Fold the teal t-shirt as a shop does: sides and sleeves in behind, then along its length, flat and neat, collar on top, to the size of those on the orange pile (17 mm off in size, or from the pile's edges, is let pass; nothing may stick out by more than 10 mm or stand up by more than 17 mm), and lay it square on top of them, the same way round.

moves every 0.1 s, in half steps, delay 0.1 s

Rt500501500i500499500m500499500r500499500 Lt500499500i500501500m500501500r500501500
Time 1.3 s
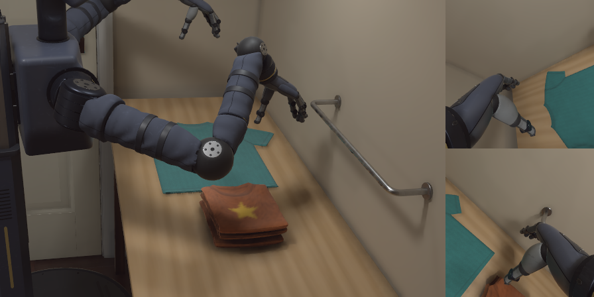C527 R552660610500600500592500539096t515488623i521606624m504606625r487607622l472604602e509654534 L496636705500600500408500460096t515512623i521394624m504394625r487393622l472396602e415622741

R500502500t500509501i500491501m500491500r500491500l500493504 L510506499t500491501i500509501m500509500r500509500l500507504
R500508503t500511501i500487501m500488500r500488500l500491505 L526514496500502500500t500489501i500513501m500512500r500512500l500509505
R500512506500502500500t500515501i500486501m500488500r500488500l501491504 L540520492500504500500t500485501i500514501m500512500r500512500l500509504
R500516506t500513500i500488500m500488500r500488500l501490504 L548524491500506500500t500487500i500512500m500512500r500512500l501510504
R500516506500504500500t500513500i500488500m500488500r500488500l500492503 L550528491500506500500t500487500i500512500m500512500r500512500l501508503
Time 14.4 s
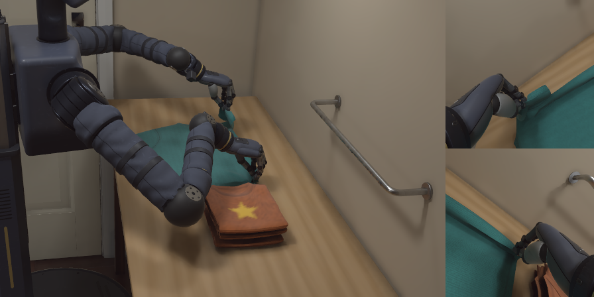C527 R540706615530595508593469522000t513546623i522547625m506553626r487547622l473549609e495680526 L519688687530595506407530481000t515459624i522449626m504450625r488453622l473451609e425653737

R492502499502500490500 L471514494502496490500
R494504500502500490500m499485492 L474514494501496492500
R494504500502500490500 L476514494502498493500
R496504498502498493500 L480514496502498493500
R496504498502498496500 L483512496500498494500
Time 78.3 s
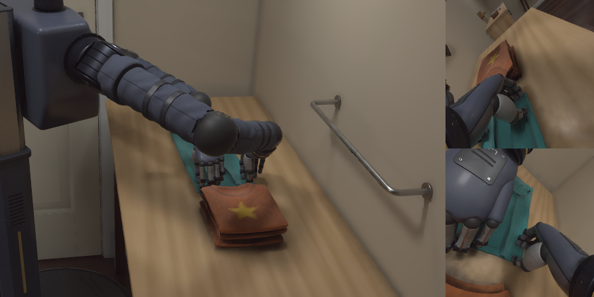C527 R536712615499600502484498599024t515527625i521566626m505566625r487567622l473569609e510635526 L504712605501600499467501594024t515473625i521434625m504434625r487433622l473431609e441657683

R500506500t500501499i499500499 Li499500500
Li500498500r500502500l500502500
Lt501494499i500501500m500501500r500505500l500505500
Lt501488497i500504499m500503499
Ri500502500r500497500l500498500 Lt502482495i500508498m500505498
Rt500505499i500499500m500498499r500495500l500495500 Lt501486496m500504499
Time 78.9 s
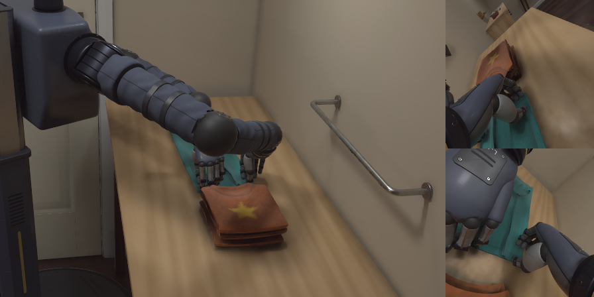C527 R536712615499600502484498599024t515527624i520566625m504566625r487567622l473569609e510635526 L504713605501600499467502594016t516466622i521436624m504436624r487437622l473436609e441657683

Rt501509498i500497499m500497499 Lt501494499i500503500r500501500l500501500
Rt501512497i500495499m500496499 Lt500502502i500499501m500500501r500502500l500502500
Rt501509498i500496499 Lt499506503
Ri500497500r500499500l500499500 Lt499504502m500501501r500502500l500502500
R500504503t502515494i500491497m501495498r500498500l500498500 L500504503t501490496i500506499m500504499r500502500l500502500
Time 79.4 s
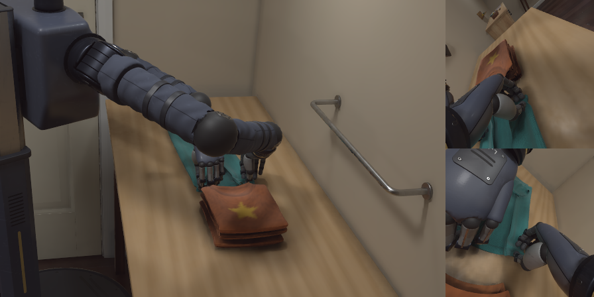C527 R536713615499600502484498599010t516538621i520562624m504562624r487562622l472564609e510635527 L504713605501600499467502594006t516460622i521440624m504439624r487440622l473438609e441657683

R500504506t504528486i500483494m501490497 L498506507t503474487i499514495m501509497r500502500l500502500
R499504508t504530483i500482493m501490496r500498500l500498500 L498506510t505467481i499519493m501511496r500502500l500502500
R498504510i499482493m500491497r500498500l500498500 L498504510i499518492r500502500l500502500
R498504510t504527484i499481492m500490496r500497500l500497500 L498506510t504478486m500508497r500503500l500502500
R498504510t504527484i498480492m500489496r500497500l500497500 L498506510t504480487i499519492m500506498r500504500l500503500
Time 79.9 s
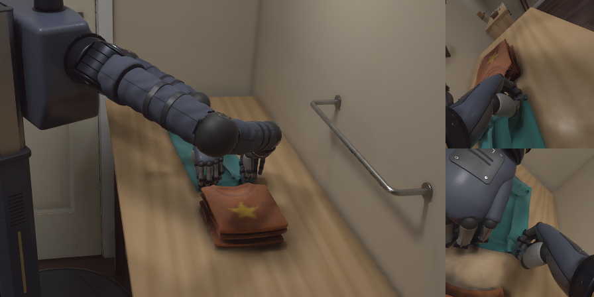C527 R536713617499600502484498599000t517545619i521560624m504560624r487559622l472561609e510636527 L504713606501600499467502594000t516447617i520443623m505447622r487442621l472441609e440658684

R498506510i499479492 L498506510t499516508i501496502m499496504r500501500
R502500499t504528483m501488496r500498500l500498500 L502500499500500500500t500512508i503500502m500499504r500505500l500506500
Rt505529483i501478491r500498500l500498500 Lt500510507m500500503r500505500l500506500
Ri499477490m501487495r500498500l500498500 Lt500503504i502503501m500503501l500506500
Rt503528483r500498500l500498500 Lt499499501i500504500m500504500r500505500l500505500
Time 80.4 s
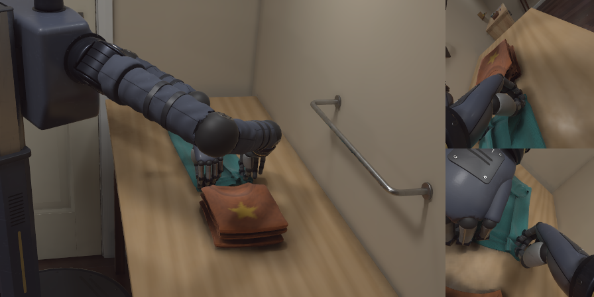C527 R536712618499600502484498599000t519547619i527558625m504559625r487556622l472557609e510636528 L503713607501600498467502594000t516456624i521443625m504448625r487448622l472448610e440658685

Rt503528483i490481492m500485494r500497500l500498500 Lt499498500i500505500m500505500r500504500
R500504500t504524485r500497500l500497500 L501506502t500497500i500506500
Li500507499
Ri492483492m502486494r500498500l500498500 Li500508498
Rt505522485i493482491m502485493r500498500l500498500 Lt501484494i499513495m501506497
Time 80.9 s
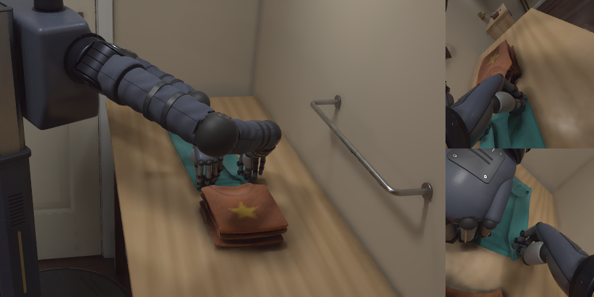C527 R536712617499600502484498599000t515555617i527553624m502557625r487552622l472554609e510636528 L503712606501600498467502594000t515456625i522446627m504451626r487453622l472452610e440658684

Lt503467484i497521491m501510495
Ri493482491 Lt506455471i496527486m501514492
R502506499t507522485i496480490m504485493
L501506502t507460473
R502504499r500499500 Lt507463475
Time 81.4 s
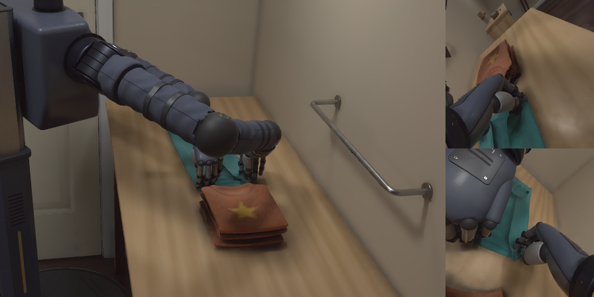C527 R536712617499600502484498599000t514556617i524554624m502557626r487550622l472552609e510636528 L504713606501600498467502594000t514446622i523449626m504454625r487453622l472452610e440658684

L500506503m501512493
Ri496479490m501484492
hold
Lt507464476
R503506500t508522485i497478489m503484492l500499500
Rt508523485
hold
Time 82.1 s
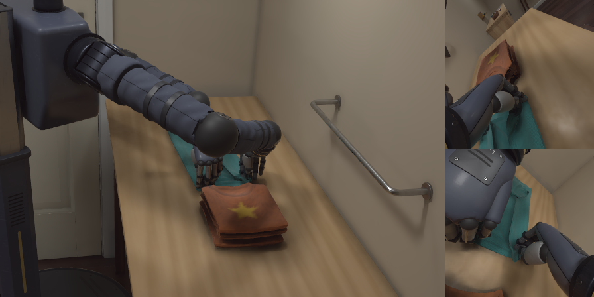C527 R536712617499600502484498599000t512556617i522554625m501557626r487549622l472552610e510636528 L503713606501600498467502594000t514446622i523449626m504454625r487453622l472452610e440658684

hold
R501496502497500500500 L501498504500500500500
R500488503496500498500 L501488507497500500500
R500480506496500498500m504483492 L499478508
R497472508493500498500 L497470508494500500500i495527486
R496468511493500498500 L495468510494502500500
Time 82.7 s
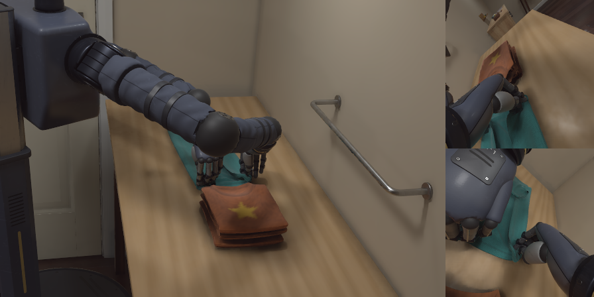C527 R536710618500600500484500599000t512557617i522553624m501558627r487549622l472551609e510636528 L504710608501600497467503594000t514446622i523449626m504454625r487453622l472452610e440657686

R496466514493500498500r500499500 L498468513494502500500
R496466514493500498500 L499466514493500498500
R496468514493500498500 L496466517493500498500
R495468515493500498500 L494466518494500500500t501510503i498501500m500495501r500496500l500498500
R494468518490500498500 L494468518494502500500t501511503l501496500
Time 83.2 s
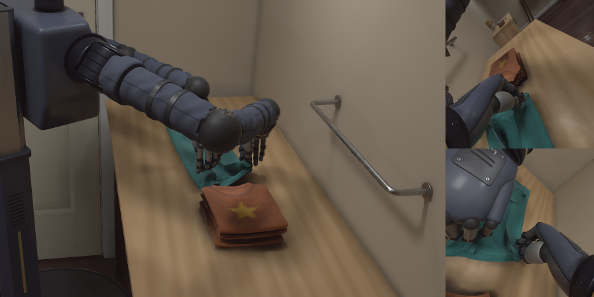C527 R535701621502600493484507598000t513557617i522551624m503558627r487548622l472551609e512634529 L503701611503600491468509594000t514445622i523449626m504455625r487453622l472452610e438656692

R494470518492500499500 L494470518494502500500e495480528
R493474519493500498500 L494474521494500500500m500496501l500497500e496470532
R494476518493500498500 L494478521494500500500t500508501i500503499e494478529
R494478518493500498500 L494478518494500500500t500508501e491488523
R495482515 L493482516496500498500t499507500e493492519
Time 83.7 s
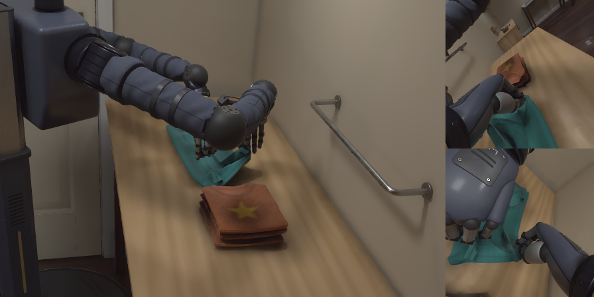C527 R534694625503599486484514598000t513557617i522551624m503558627r487548622l472551609e515635534 L501694616503599486468514594000t514450623i522446627m504454624r487449622l472447609e436651699

R496484514496500498500 L496486514497500500500i500501500m499495502e493490516
R497492508 L498492507e497492508
Lt498504501i500501500e500496503
Lt498504500
Li500501500m499495503
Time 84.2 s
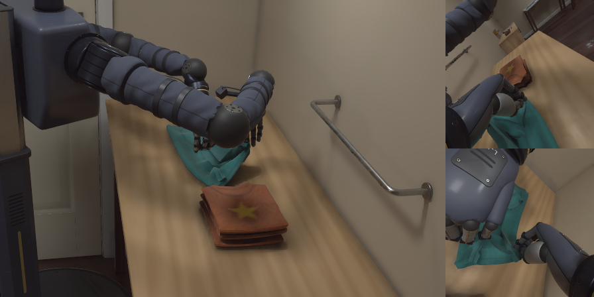C527 R533691628504598483484518597000t513557617i522551624m503558627r487548622l472551609e516635537 L500691618504599484468517593000t515451621i523447626m504455623r487449622l472447609e435649702

L498500501t498505500m498495503
L498500501
hold
Lt498504501i501499500
R500504494501500502500 L502502493t498509501i502493501m499493501r500495501l499495500
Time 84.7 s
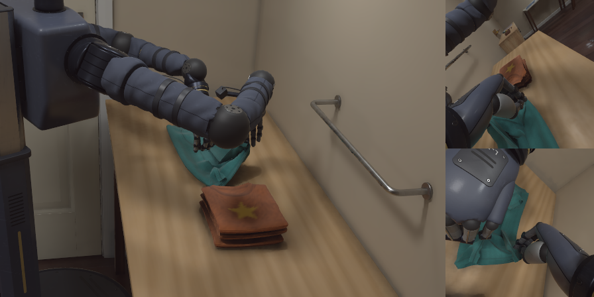C527 R533691628504598483484517597000t513557617i522551624m503558627r487548622l472551609e516635537 L500691619504599484468517593000t514454620i523449626m502451625r487449622l472447609e435649703

R504510489504500502500 L502504487503500500500t499519502i501484503m499486501r499486501l498488501
R505516485506500500500 L504508483t500524501i502478503m500480500r499484501l500485500
R506518482506500500500 L504508480506500500500t501519501i500479501m500483500r499483501l501484500
R506520482507500502500 L504512480506500500500t501510501i499491499r501491499l502492499
R506522482507500502500 L504512480506500500500t501503501i498494498m501496500l501494499
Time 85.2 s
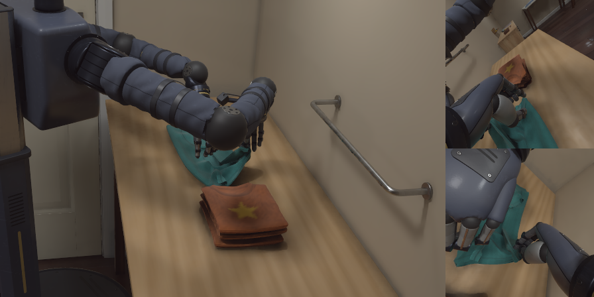C527 R534694625503599486484514598000t513557617i522551624m503558627r487548622l472551609e515635534 L501692615503599486468514594030t512477622i525432629m502432626r486433623l472432610e437649700

R506526482507500502500 L504514480504500502500t501500501i498498498
R507528481507500502500 L504514480506500500500t501499501m502500500l500498500
R506530482507500502500 L506518482507500502500t501499501m501500499
R504530483507500502500 L505518485507500502500
R504530486507500502500 L504518486506498500500t501499500
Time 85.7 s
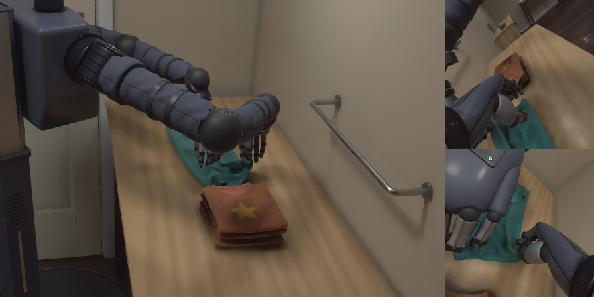C527 R536701621502600493484507598000t513557617i522551624m503558627r487548622l472551609e512635529 L503696610502600491468509594037t514480624i522428626m503428626r487428622l473426609e440648694

R504530489508500501500 L502518487506498500500t501499500i499501499
R502528490507500502500 L503518492506500500500t501498501m501500500
R503526492507500502500 L502518493
R503524495506500500500 L500516494503500500500
R503520495504500502500 L502514496504498502500
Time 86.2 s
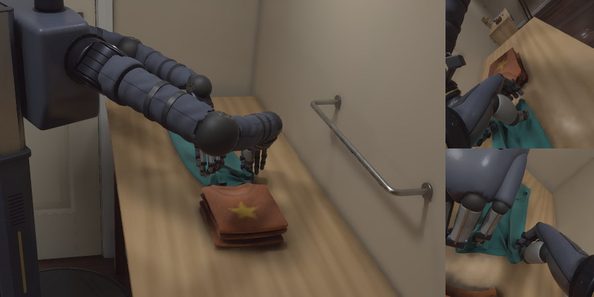C527 R537708618500600500484500599000t513557617i522551624m503558627r487548622l472551609e510635527 L504701607501600496468504595035t515478624i521429625m504428625r487428622l473426609e442649689

R500510497503500500500
L500502500
hold
hold
R500500500
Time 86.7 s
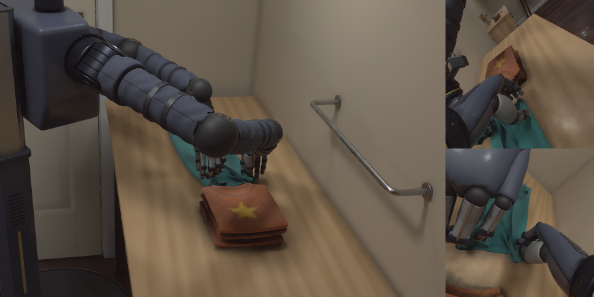C527 R537711617500600502484498599000t513557617i522551624m503558627r487548622l472551609e510636527 L504703607500600498467502594034t515477625i521429625m504428625r487428622l473426609e443649688

L503500500500498500500
L508502501500496500500
L510502502500494500500
L510504502500494500500e503492497
L510504502502494499500
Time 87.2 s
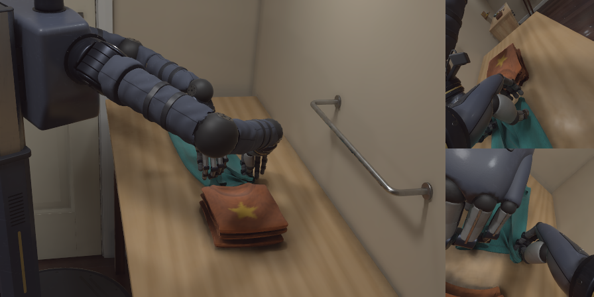C527 R537711617500600502484498599000t513557617i522551624m503558627r487548622l472551609e510636527 L505704607500600498464502593034t515477625i521429625m504428625r487428622l473426609e443649687

L510504502502494499500
L510508502500492500500
L508508501499492498500
L507508502499494498500e497514497
L505508503500494500500e496518495
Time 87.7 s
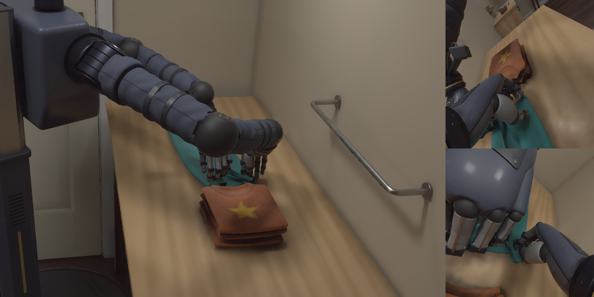C527 R537711617500600502484498599000t513557617i522551624m503558627r487548622l472551609e510636527 L508705608501600498458502591034t515477625i521429625m504428625r487428622l473426609e443648686

L505510503500492500500e496516495
L506510500500494500500e496512495
L506510500500494500500e498510494
L503510500500494500500
L503510500502494499500
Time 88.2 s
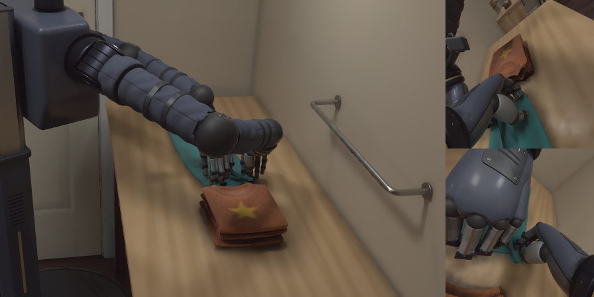C527 R537711617500600502484498599000t513557617i522551624m503558627r487548622l472551609e510636527 L510708608501600498453502588034t515477625i521429625m504428625r487428622l473426609e442652685

L503510500500494500500
L503510500500494500500
L501512502500494500500
L501512502500496500500
L501510502500496500500e495514497
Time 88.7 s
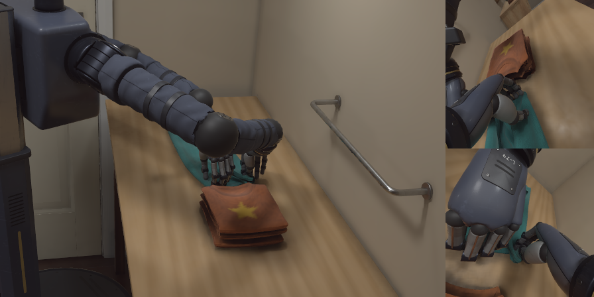C527 R537711617500600502484498599000t513557617i522551624m503558627r487548622l472551609e510636527 L510711608501600498448502586034t515477625i521429625m504428625r487428622l473426609e442653685

L500508500
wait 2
L500500500t500501499m500501500
hold
L500502500
L500504500
L500504500m499500500
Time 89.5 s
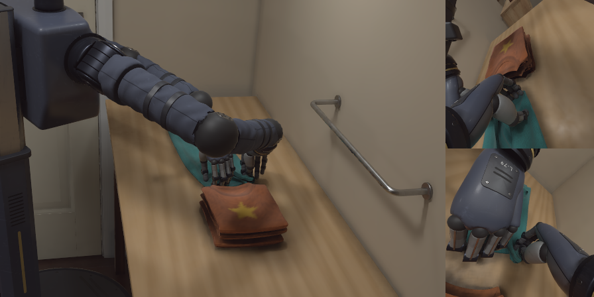C527 R537711617500600502484498599000t513557617i522551624m503558627r487548622l472551609e510636527 L510712608501600498447502585034t515478624i521429625m504429625r488428622l473426609e441655684

L500504500
L500506500t501500501
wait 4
L498506501t501495500i500504500m501505500r500505500l500505500
L498506504
L497506505t500494500i500505500r500505500l500505500
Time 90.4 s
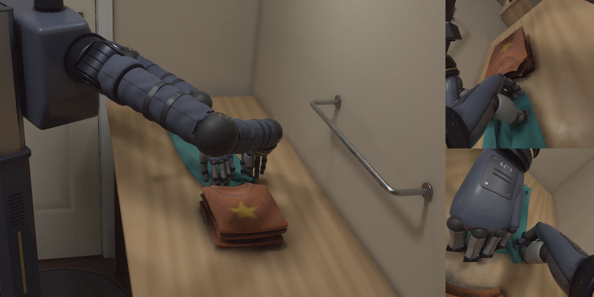C527 R537711617500600502484498599000t513557617i522551624m503558627r487548622l472551609e510636527 L510712608501600499447502585031t515477625i521431625m504431625r488431622l472429609e441656684

L497506505t500494500i500505500m500505500r500505500l500505500
L497506505t500494500i500505500r500505500l500505500
L498506507t500494500i500505500m500505500r500505500l500505500
L498506507t501494500i500505500m500505500r500505500l500505500
L497506505t500493499i500505500m500505500r500505500l500505500
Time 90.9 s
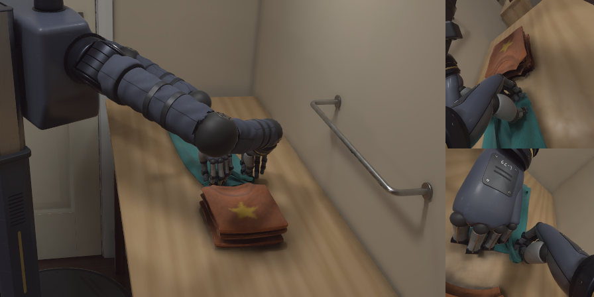C527 R537711617500600502484498599000t513557617i522551624m503558627r487548622l472551609e510636527 L510712609501600499447502585019t515471625i521437626m504437625r488438622l472436609e441656685

L497506505t500493499i500506500m500505500r500505500l500505500
L497506505t500493500i500506500m500505500r500506500l500505500
L497506505i500506500m500505500r500506500l500505500
L497506508t500494500i500507500m500505500r500506500l500506500
L498508507t501492499i500507499m500506499r500506500l500506500
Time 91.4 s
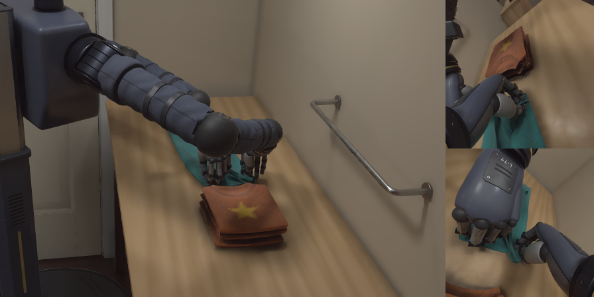C527 R537711617500600502484498599000t513557617i522551624m503558627r487548622l472551609e510636527 L509712610501600498447502585006t514465625i521444626m504443626r487446622l472444609e440656686

Lt501491499i500508498m500506499r500506500l501506500
L498508504t500494499i500506498m500507499
Lt500496499i499504499
Lt500495498m500503499r500501499
Lt502480493i498511496m500505497
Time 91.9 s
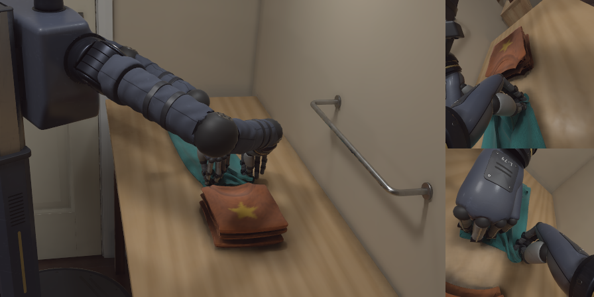C527 R537711617500600502484498599000t513557617i522551624m503558627r487548622l472551609e510636527 L509712611501600498447502585001t514463626i521447626m504448627r487453622l473451609e440656687

Lt504464483i498520491m501509494
Lt507451471i497528486m501514492
hold
hold
Li496527486
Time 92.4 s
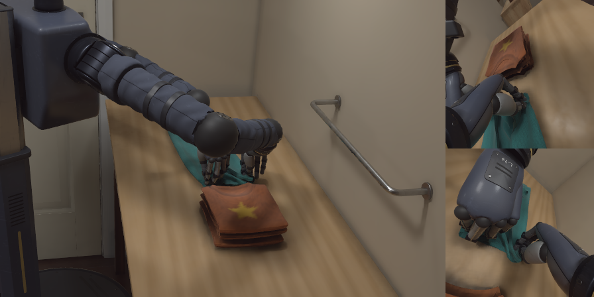C527 R537711617500600502484498599000t513557617i522551624m503558627r487548622l472551609e510636527 L509712611501600498447502585000t516460625i522448626m509447626r487453621l473451609e440656687

Lt506453471
hold
R500498500 L498504501
R500490503497500500500 L496496501500502500500
R498482504 L491488502499504498500
R497478505494500500500 L490478503496504498500
R498474507494500500500 L490472503494504500500
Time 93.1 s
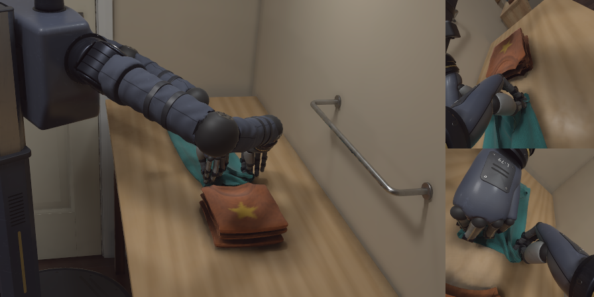C527 R537709617500600500484500599000t513557617i522551624m503558627r487548622l472551609e510635527 L508711611502600498449503586000t516460625i522448626m509447626r487453621l473451609e439656688

R497472508494498500500 L488468505494506500500
R495472510493498498500 L488468505496506498500
R495468512493498498500 L488466508496506498500
R496468514493500498500 L488466510494508500500
R495468515493500498500 L488464510493508498500
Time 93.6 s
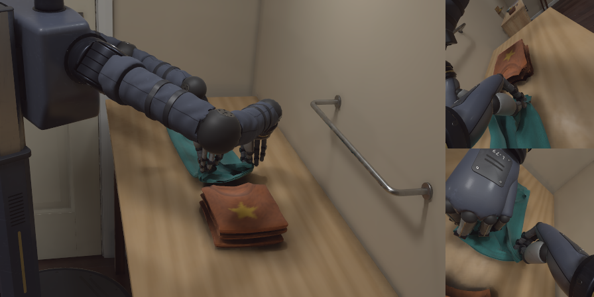C527 R536701620501600494483506598000t513557617i522551624m503558627r487548622l472551609e511634528 L505702613503600493453508588000t516460625i522448626m509447626r487453621l473451609e438654693

R493468516493498498500 L488466513493508498500
R494468518492498499500 L489466515493508498500
R493470519492498499500 L489468518494506500500e492486525
R493472519493500498500e514496520 L487470516494506500500e495474528
R494472521493500498500 L489472518496508498500e495470528
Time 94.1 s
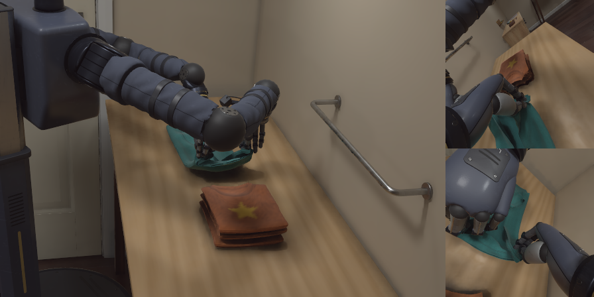C527 R534693624503599487482513597000t513557617i522551624m503558627r487548622l472551609e514635533 L502693616504599487459514590000t516460625i522448626m509447626r487453621l473451609e435652700

R494474521493498498500 L490472519495508497500e491482523
R493478519494498500500 L491476521494506500500
R493480519494500500500 L490480519494506500500
R494482518494500500500 L492482518496506498500
R493484516496500498500 L495484515497504500500
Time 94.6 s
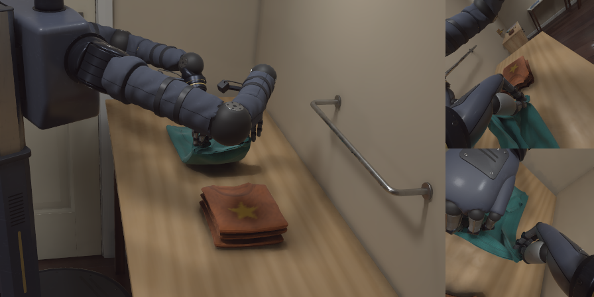C527 R533686629504598482481519596000t513557617i522551624m503558627r487548622l472551609e517634538 L499686621505598482465519592000t516460625i522448626m509447626r487453621l473451609e433648706

R495488512496500498500 L495486512497502500500
R498492507
R500498503
hold
hold
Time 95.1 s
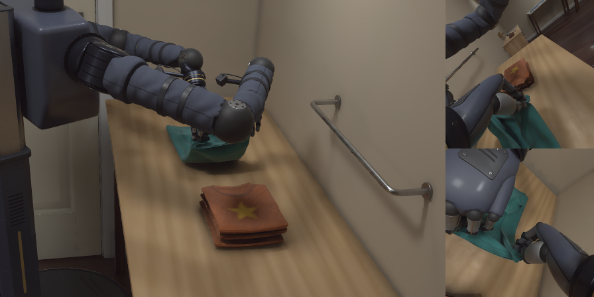C527 R532684631505598479481521596000t513557617i522551624m503558627r487548622l472551609e519635542 L498684623505598480467520592000t516460625i522448626m509447626r487453621l473451609e431648708

hold
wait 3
R498498501 L498498501
R497492508 L497492508497502500500
R493484516499498498500 L494486518
R491480523496498498500 L492484525494502500500
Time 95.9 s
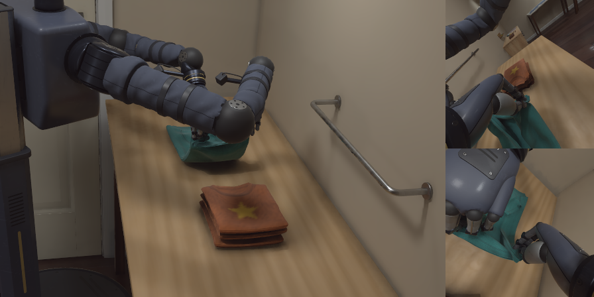C527 R532683632505598479481521596000t513557617i522551624m503558627r487548622l472551609e519635543 L498683624505598479467521592000t516460625i522448626m509447626r487453621l473451609e431648708

R491478526494498500500 L491482529494500500500
R491478529494500500500 L489482530494500500500
R490478532494500500500 L490482532496500498500
R489480533493500498500 L489484533496500498500
R489480536493500498500 L489484536494500500500
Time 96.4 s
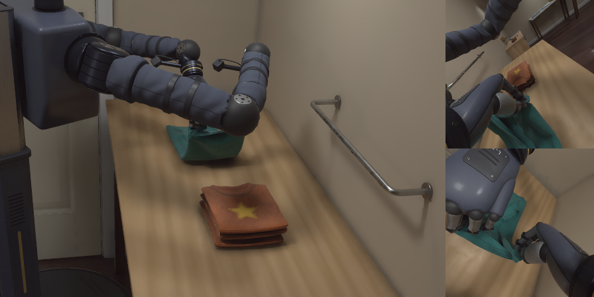C527 R529677640506597474480526594000t513557617i522551624m503558627r487548622l472551609e522635551 L496678632506597475468526591000t516460625i522448626m509447626r487453621l473451609e426649714

R487482540493498498500 L489486539494500500500
R485484541493498498500 L487490540494500500500
R485488544493500498500 L485492541494500500500e471502525
R487488546493500498500 L487494543493500498500e468504525
R485490547493500498500 L487496543493500498500
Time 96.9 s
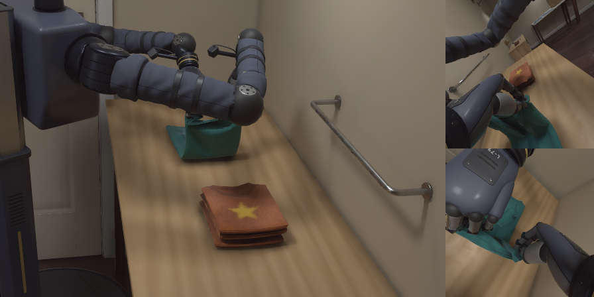C527 R526673651507595468480533592000t513557617i522551624m503558627r487548622l472551609e525634565 L492675642507595470468531590000t516460625i522448626m509447626r487453621l473451609e419650720

R485494547493500498500 L485500544493500501500
R484498548493498498500 L485502544494500500500
R485500550493498498500 L488504544493500498500
R485504550493500498500 L487508543493500498500
R484508548493500498500e494492558 L487508543493500498500
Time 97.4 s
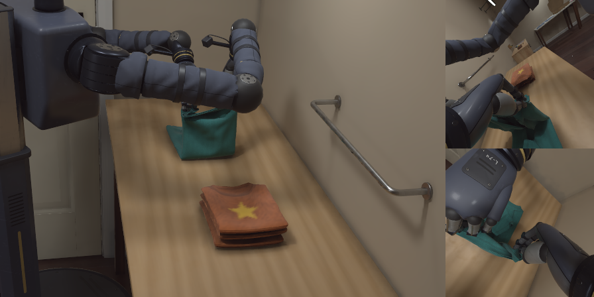C527 R522672663509592462480539590000t513557617i522551624m503558627r487548622l472551609e526634582 L489676654508593464468537587000t516460625i522448626m509447626r487453621l473451609e410653725

R485510547493500498500 L487510543494500500500
R485512547493500498500 L487510543494500500500
R485516544493498498500 L487514540493500498500
R485518544493498498500 L487516540493500498500
R487522543493500498500 L487518537494500500500
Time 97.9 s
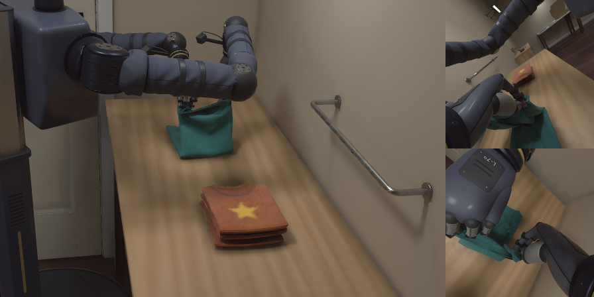C527 R518676676511589456480546587000t513559616i522548623m503559627r487548622l472551609e523633597 L485679665510590458469543585000t516459625i522448626m509447626r487453621l473451609e402657727

R487524540493500498500t507518487 L489518536494500500500e477508507
R487526537493500498500i498487493 L489522533494500500500e478508505
R489526536495498497500 L488524532494500500500e480512501
R489528533496498498500 L491524529494500500500e482512500
R489528530494500500500 L491524526494500500500
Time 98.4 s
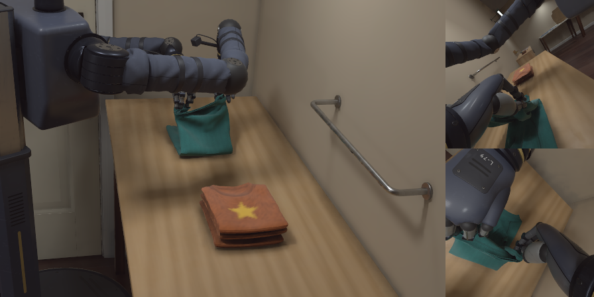C527 R515682685512586450481551584000t514561615i521546621m503553625r487548622l472551609e518634611 L482683673511588454469547583000t516459625i522448626m509447626r487453621l473451609e396660728

R491530526493500498500 L492524525494500500500
R491530523i498487493 L493524522494500500500
R491528521496500498500 L493526519496500498500
R494528518494500500500 L493524516496500498500
R495526515496500498500 L493522516496500498500
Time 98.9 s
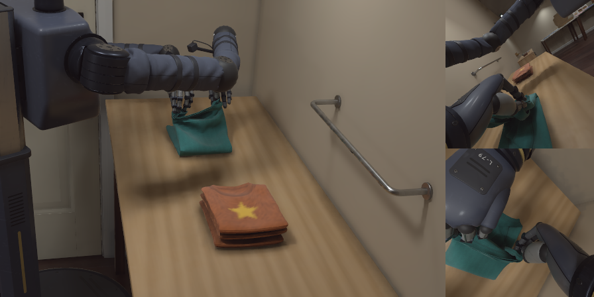C527 R513690692513583445481556580000t514561615i521546621m503553625r487548622l472551609e512636620 L480691680512585449469552580000t516459625i522448626m509447626r487453621l473451609e393663727

R495524512496498498500 L495520512496500498500
R497514508 L498512507
R498504501500500500500 L498504501
hold
R500498500
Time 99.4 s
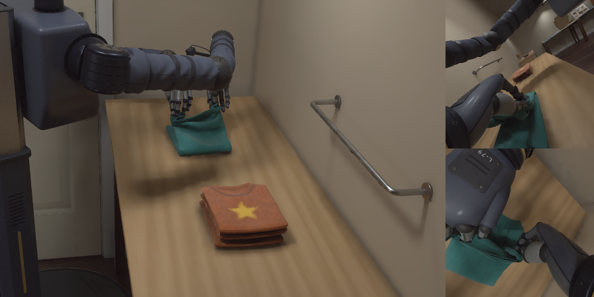C527 R512694694514581443481559579000t514561615i521546621m503553625r487548622l472551609e509638625 L479694682512584447470554578000t516459625i522448626m509447626r487453621l473451609e391666726

hold
hold
hold
hold
R498504501497500500500 L500504503498500501500
R497510505494500500500 L498510507497500500500
